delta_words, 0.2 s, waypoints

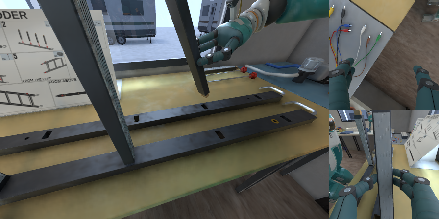R 82 80 296, -81 41 -41, -45 0 89, 27, tips 0 -21 145, 12 23 146, -12 23 147. L -572 90 -147, -18 98 12, 69 21 -69, 126, tips 0 75 145, 12 -74 147, -12 -74 147. Base. Head -40 40. Camera 253, 0 64 77, 100 0 0

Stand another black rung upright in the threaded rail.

R right 13 up 13 near 22 tipnear 4 tipleft 9 close 15t500532484i500473489m500472489 L down 1 near 1 tipaway 0i500500500m500500500 B500500500
